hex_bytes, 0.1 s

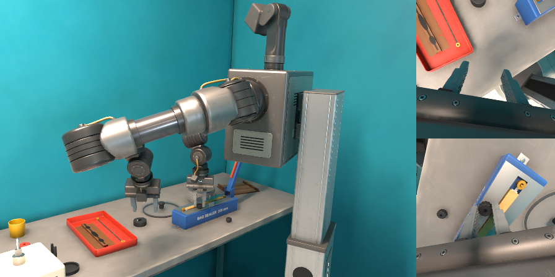R -15 569 1439, 0 100 0, -100 0 3, 24. L -197 487 1176, 0 90 44, 100 -1 1, 59. Base. Camera 656, 1 20 98, 100 -4 0

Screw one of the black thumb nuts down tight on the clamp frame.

8088018007FF7FEACEFFF800800800800800800759800800800
